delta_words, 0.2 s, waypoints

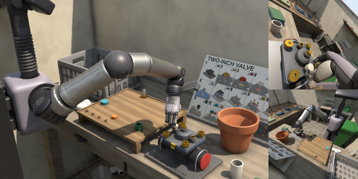R 127 633 1028, 0 100 0, -27 0 -96, 13, tips 12 22 104, 13 58 106, 5 37 62, -9 34 55. Base. Camera 768, -2 42 91, 100 4 0

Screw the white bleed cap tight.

R near 1 cw 7 close 5t500502501i500496500m500500500r500500499 B500500500
